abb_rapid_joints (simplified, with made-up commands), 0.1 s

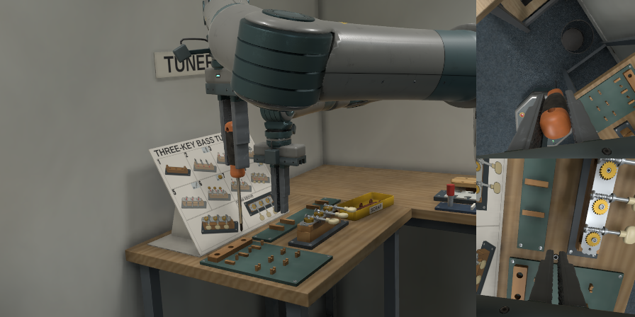R joints 80 20 -90 98 -100 88 -4, 589 -33 95, 1 0 -100, -99 14 -1, 8. L joints 97 63 -79 118 101 -104 111, 502 350 300, -1 -1 -100, 80 -59 0, 33. Torso joints 787. Base. Camera 66 1153 475, 47 -86 -19, -88 -46 -6
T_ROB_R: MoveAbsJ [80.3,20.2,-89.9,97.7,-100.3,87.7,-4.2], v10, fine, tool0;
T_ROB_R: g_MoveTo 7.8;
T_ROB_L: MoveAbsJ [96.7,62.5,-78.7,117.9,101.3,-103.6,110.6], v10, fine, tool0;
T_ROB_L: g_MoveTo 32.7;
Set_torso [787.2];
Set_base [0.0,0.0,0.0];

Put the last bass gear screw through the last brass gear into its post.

T_ROB_R: MoveAbsJ [80.7,30.4,-89.9,110.0,-99.3,88.6,-2.2], v500, fine, tool0;
T_ROB_R: g_MoveTo 0.0;
T_ROB_L: MoveAbsJ [96.6,62.6,-78.7,118.0,101.1,-103.4,110.6], v10, fine, tool0;
T_ROB_L: g_MoveTo 22.9;
Set_torso [789.0];
Set_base [0.1,-0.1,0.0];
